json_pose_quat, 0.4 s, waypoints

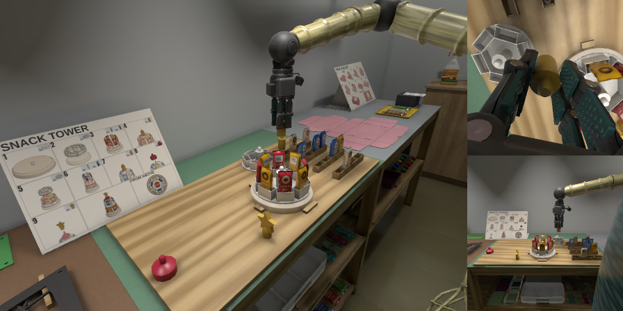R 710 -346 986, 0 -1 -100, -38 93 -1, 29. Base. Camera 734 480 1246, 16 -89 -42, -99 -15 -5
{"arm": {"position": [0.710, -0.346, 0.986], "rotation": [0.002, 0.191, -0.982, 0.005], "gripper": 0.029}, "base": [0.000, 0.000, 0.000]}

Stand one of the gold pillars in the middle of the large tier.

{"arm": {"position": [0.710, -0.213, 0.974], "rotation": [0.000, 0.192, -0.981, 0.001], "gripper": 0.016}}
